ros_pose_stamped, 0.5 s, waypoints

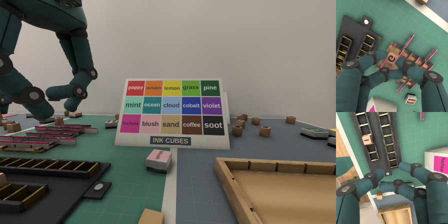R 324 156 107, 5 0 -100, 99 -14 5, 7, tips 0 -21 145, 12 20 146, -12 -13 126. L 386 364 89, -1 -1 -100, 88 47 -1, 0, tips 0 14 145, 12 -15 147, -12 11 127. Base. Camera 183 9 125, 98 9 -19, 9 -100 0
right_pose: {position: {x: 0.3240, y: 0.1555, z: 0.1071}, orientation: {x: 0.754, y: 0.656, z: 0.017, w: 0.015}}
right_gripper: {position: 0.0069}
right_thumb: {thumb_x: 0.0000, thumb_y: -0.0206, thumb_z: 0.1451}
right_index: {index_x: 0.0115, index_y: 0.0196, index_z: 0.1465}
right_middle: {middle_x: -0.0115, middle_y: -0.0128, middle_z: 0.1260}
left_pose: {position: {x: 0.3860, y: 0.3641, z: 0.0892}, orientation: {x: -0.516, y: -0.857, z: 0.005, w: 0.001}}
left_gripper: {position: 0.0000}
left_thumb: {thumb_x: 0.0000, thumb_y: 0.0136, thumb_z: 0.1451}
left_index: {index_x: 0.0115, index_y: -0.0147, index_z: 0.1471}
left_middle: {middle_x: -0.0115, middle_y: 0.0114, middle_z: 0.1267}
base: {forward: 0.0000, left: 0.0000, turn_left: 0.000}

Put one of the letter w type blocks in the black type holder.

right_pose: {position: {x: 0.4149, y: 0.0525, z: 0.1772}, orientation: {x: 0.501, y: 0.865, z: 0.016, w: 0.038}}
right_gripper: {position: 0.0068}
right_thumb: {thumb_x: 0.0000, thumb_y: -0.0205, thumb_z: 0.1451}
right_index: {index_x: 0.0115, index_y: 0.0202, index_z: 0.1465}
right_middle: {middle_x: -0.0115, middle_y: -0.0132, middle_z: 0.1267}
left_pose: {position: {x: 0.3712, y: 0.3581, z: 0.0881}, orientation: {x: -0.516, y: -0.857, z: 0.007, w: 0.005}}
left_gripper: {position: 0.0004}
left_thumb: {thumb_x: 0.0000, thumb_y: 0.0047, thumb_z: 0.1416}
left_index: {index_x: 0.0115, index_y: -0.0057, index_z: 0.1436}
left_middle: {middle_x: -0.0115, middle_y: 0.0131, middle_z: 0.1259}
